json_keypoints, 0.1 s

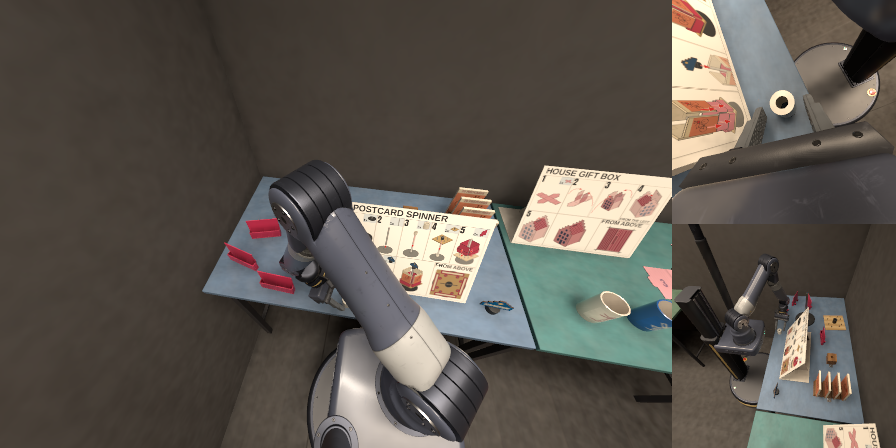R 271 184 36, -10 -64 -76, -99 16 0, 55. Base. Head 10 53. Camera 14 167 772, 60 10 -80, 17 -99 0
{"arm": {"points": [283.6, 261.7, 127.1, 308.6, 178.5, 36.2, 234.1, 190.3, 36.2]}, "base": [0.0, 0.0, 0.000], "head": [0.167, 0.922]}

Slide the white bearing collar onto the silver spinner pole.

{"arm": {"points": [281.0, 249.8, 112.7, 306.0, 166.6, 21.7, 231.6, 178.4, 21.7]}, "base": [-0.1, 0.1, 0.000]}
